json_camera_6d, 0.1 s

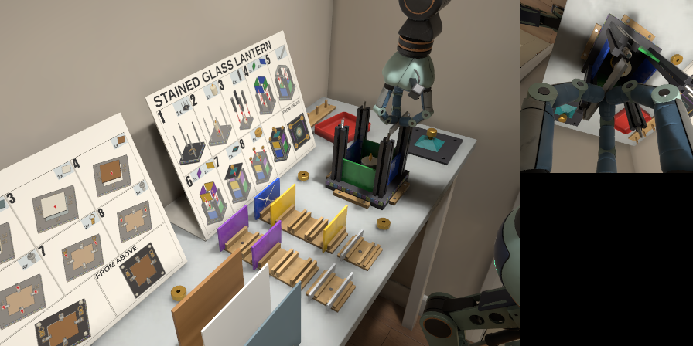R 276 -101 891, -1 79 61, -80 -38 47, 2, tips 0 -11 133, 6 5 132, -6 4 132. Base. Camera 1396, -3 -81 -58
{"arm": {"position": [0.276, -0.101, 0.891], "rotation": [-0.605, 0.483, -0.633, -0.796, -0.377, 0.474], "gripper": 0.002, "thumb": [0.000, -0.011, 0.133], "index": [0.006, 0.005, 0.132], "middle": [-0.006, 0.004, 0.132]}, "base": [0.000, 0.000, 0.000]}

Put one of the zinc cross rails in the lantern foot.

{"arm": {"position": [0.277, -0.095, 0.895], "rotation": [-0.605, 0.483, -0.632, -0.796, -0.377, 0.473], "gripper": 0.000, "thumb": [0.000, -0.005, 0.129], "index": [0.000, 0.000, 0.127], "middle": [0.001, 0.000, 0.127]}, "base": [0.000, 0.000, 0.000]}
